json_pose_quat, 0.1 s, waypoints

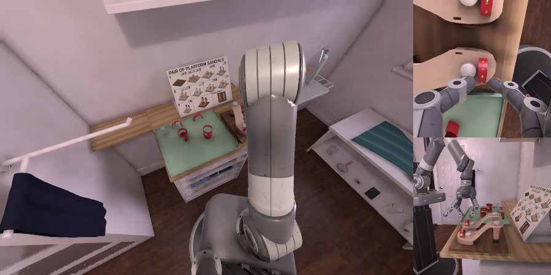R 593 7 107, 0 0 -100, -82 -58 0, 21, tips 0 -23 176, 30 120 161, 0 21 178, -30 124 157. Camera 12 167 756, 56 9 -82, 15 -99 0
{"arm": {"position": [0.593, 0.007, 0.107], "rotation": [0.000, -0.887, 0.461, -0.002], "gripper": 0.021, "thumb": [0.000, -0.023, 0.176], "index": [0.030, 0.120, 0.161], "middle": [0.000, 0.021, 0.178], "ring": [-0.030, 0.124, 0.157]}}

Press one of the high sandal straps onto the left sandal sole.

{"arm": {"position": [0.596, 0.022, 0.113], "rotation": [0.000, -0.889, 0.459, -0.002], "gripper": 0.065, "thumb": [0.000, -0.047, 0.176], "index": [0.030, 0.123, 0.158], "middle": [0.000, 0.045, 0.178], "ring": [-0.030, 0.123, 0.158]}}
